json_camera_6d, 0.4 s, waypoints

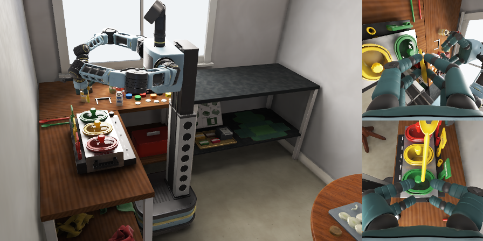R -529 -189 1762, 19 97 -17, -93 13 -34, 24, tips 19 -20 109, 19 20 109, -19 20 109, -19 -20 109. L -512 -164 1631, -19 32 93, -13 -95 30, 1, tips 19 10 130, 19 -8 129, -19 -9 131, -19 12 131. Base. Camera 1013, 6 -87 -49
{"right": {"position": [-0.529, -0.189, 1.762], "rotation": [0.305, -0.224, -0.926, -0.933, 0.126, -0.338], "gripper": 0.024, "thumb": [0.019, -0.020, 0.109], "index": [0.019, 0.020, 0.109], "middle": [-0.019, 0.020, 0.109], "ring": [-0.019, -0.020, 0.109]}, "left": {"position": [-0.512, -0.164, 1.631], "rotation": [-0.973, 0.061, -0.221, -0.127, -0.946, 0.297], "gripper": 0.001, "thumb": [0.019, 0.010, 0.130], "index": [0.019, -0.008, 0.129], "middle": [-0.019, -0.009, 0.131], "ring": [-0.019, 0.012, 0.131]}, "base": [0.000, 0.000, 0.000]}

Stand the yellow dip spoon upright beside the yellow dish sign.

{"right": {"position": [-0.549, -0.238, 1.844], "rotation": [0.351, 0.120, -0.929, -0.933, 0.129, -0.336], "gripper": 0.024, "thumb": [0.019, -0.020, 0.109], "index": [0.019, 0.020, 0.109], "middle": [-0.019, 0.020, 0.109], "ring": [-0.019, -0.020, 0.109]}, "left": {"position": [-0.529, -0.164, 1.613], "rotation": [-0.948, -0.210, 0.241, 0.309, -0.795, 0.523], "gripper": 0.000, "thumb": [0.019, -0.012, 0.117], "index": [0.019, 0.020, 0.109], "middle": [-0.019, 0.024, 0.108], "ring": [-0.019, -0.022, 0.108]}, "base": [0.000, 0.000, 0.000]}
